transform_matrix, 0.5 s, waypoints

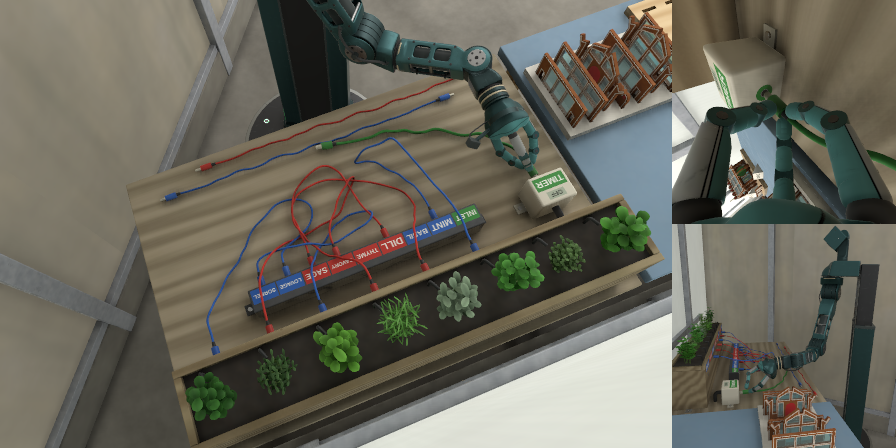R 374 548 43, 52 55 -65, -79 3 -61, 11, tips 0 -18 152, 10 6 153, -10 6 153. Base. Camera 938 197 1057, -36 -6 -93, -6 100 -4
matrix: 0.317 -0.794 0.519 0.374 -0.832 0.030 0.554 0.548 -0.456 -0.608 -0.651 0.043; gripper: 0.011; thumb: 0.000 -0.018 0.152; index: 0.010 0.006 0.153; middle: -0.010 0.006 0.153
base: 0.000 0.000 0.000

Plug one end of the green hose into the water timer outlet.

matrix: 0.317 -0.793 0.519 0.384 -0.832 0.030 0.554 0.552 -0.455 -0.608 -0.651 0.043; gripper: 0.000; thumb: 0.000 -0.019 0.153; index: -0.005 -0.002 0.144; middle: 0.003 -0.002 0.145
base: 0.000 0.000 0.001
